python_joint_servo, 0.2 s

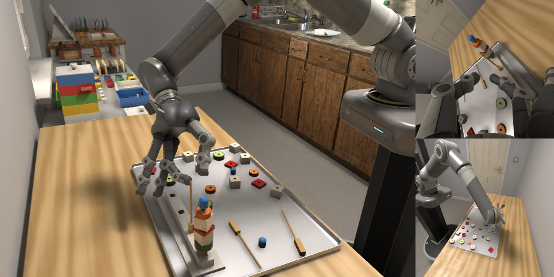R joints 4 50 -10 85 27 100 -34, 634 104 141, -15 80 -58, 74 -30 -60, 20, tips 0 -23 175, 30 124 157, 0 21 178, -30 124 157. Torso joints 745. Base. Camera 754 709 519, -22 -87 -44, -97 24 1
arm.servo_j([0.065, 0.875, -0.183, 1.490, 0.464, 1.738, -0.592])
arm.gripper.move(0.020)
arm.move_thumb(0.000, -0.023, 0.175)
arm.move_index(0.030, 0.124, 0.157)
arm.move_middle(0.000, 0.021, 0.178)
arm.move_ring(-0.030, 0.124, 0.157)
torso.move(0.745)
base.move(0.000, 0.000, 0.000)

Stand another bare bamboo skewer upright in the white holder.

arm.servo_j([-0.066, 0.805, -0.305, 1.568, 0.497, 1.664, -0.272])
arm.move_middle(0.000, 0.020, 0.178)
